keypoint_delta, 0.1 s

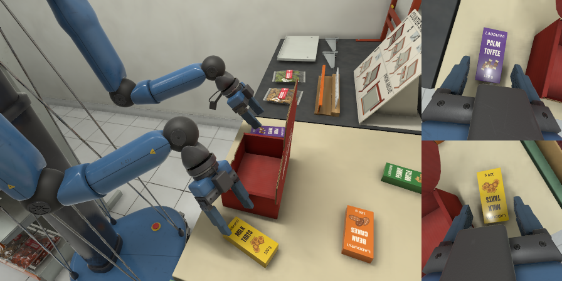R -1 495 327, 45 81 -39, -66 0 -75, 74. L 101 497 705, 59 79 -16, -25 0 -97, 74. Camera 573, -7 63 77, 99 12 0

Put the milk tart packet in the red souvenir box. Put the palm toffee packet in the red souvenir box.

R504505497 L505504498
